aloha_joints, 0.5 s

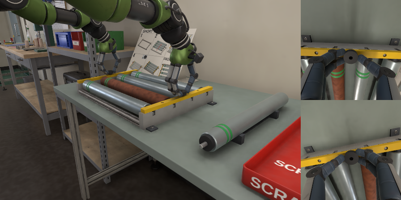R joints -15 3 80 -19 -47 -150, 526 -130 903, -1 0 -100, -99 12 1, 26, tips 0 -23 144, 12 19 146, -12 22 146. L joints 18 4 78 20 -46 149, 529 340 903, 0 0 -100, 100 -6 0, 27, tips 0 24 145, 12 -20 146, -12 -20 146. Torso joints 841. Base. Camera 16 -572 1111, 61 72 -34, 76 -65 -3
[0.321, 0.067, 1.366, 0.345, -0.803, 2.600, 0.21, 0.000, 0.024, 0.145, 0.012, -0.020, 0.146, -0.012, -0.020, 0.146, -0.260, 0.046, 1.393, -0.333, -0.815, -2.615, 0.21, 0.000, -0.023, 0.144, 0.012, 0.019, 0.146, -0.012, 0.022, 0.146, 0.841, 0.000, 0.000, 0.000]

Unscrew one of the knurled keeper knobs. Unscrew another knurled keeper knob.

[0.391, 0.137, 1.279, 0.657, -1.098, 1.922, 0.33, 0.000, 0.030, 0.145, 0.012, -0.029, 0.146, -0.012, -0.029, 0.146, -0.332, 0.113, 1.309, -0.653, -1.099, -1.931, 0.33, 0.000, -0.030, 0.145, 0.012, 0.031, 0.146, -0.012, 0.028, 0.146, 0.842, 0.000, 0.000, 0.000]
